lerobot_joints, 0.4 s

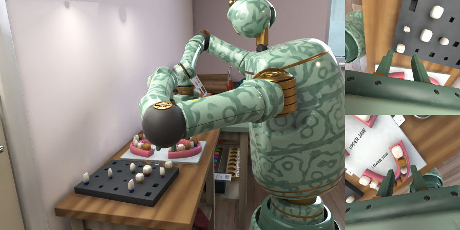R joints 136 25 -116 123 130 -78 -42, 412 -84 104, -1 0 -100, -47 -88 0, 36. L joints 99 47 -77 127 134 -124 29, 431 177 102, 0 1 -100, 100 -6 0, 40. Torso joints 188. Base. Camera 191 987 432, 25 -93 -26, -97 -24 -5
{"right_j1.pos": 136.0, "right_j2.pos": 25.1, "right_j3.pos": -115.7, "right_j4.pos": 123.5, "right_j5.pos": 130.1, "right_j6.pos": -78.2, "right_j7.pos": -41.8, "right_grip.pos": 33, "left_j1.pos": 98.9, "left_j2.pos": 46.8, "left_j3.pos": -76.7, "left_j4.pos": 127.0, "left_j5.pos": 134.3, "left_j6.pos": -124.1, "left_j7.pos": 29.5, "left_grip.pos": 36, "t1.pos": 187.7, "forward.pos": 0.0, "left.pos": 0.0, "turn_left.pos": 0.0}

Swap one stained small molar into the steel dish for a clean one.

{"right_j1.pos": 134.2, "right_j2.pos": 25.5, "right_j3.pos": -115.3, "right_j4.pos": 123.8, "right_j5.pos": 128.2, "right_j6.pos": -78.6, "right_j7.pos": -45.5, "right_grip.pos": 33, "left_j1.pos": 96.7, "left_j2.pos": 46.5, "left_j3.pos": -76.6, "left_j4.pos": 128.2, "left_j5.pos": 131.7, "left_j6.pos": -122.9, "left_j7.pos": 29.2, "left_grip.pos": 37, "t1.pos": 187.8, "forward.pos": 0.0, "left.pos": -0.1, "turn_left.pos": 0.0}
